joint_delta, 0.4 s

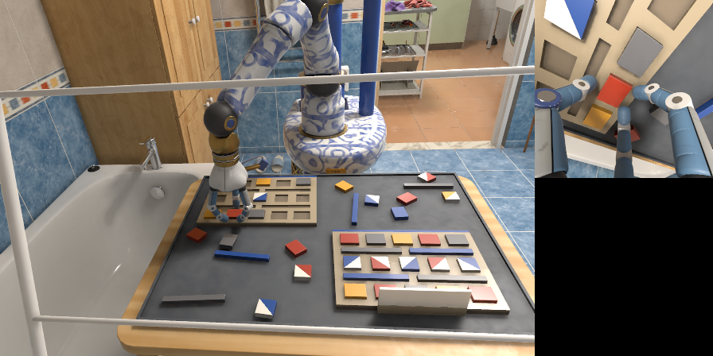R joints 4 39 -31 98 24 49 -46, 497 -221 38, 0 -3 -100, 100 3 0, 43, tips 0 -46 147, 18 11 146, -18 11 146. Torso joints 471. Base. Camera 1232 -4 593, -84 -14 -52, -12 99 -8

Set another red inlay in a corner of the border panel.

R500498490477497527524506t500496500i503502500m498501500 B500500500
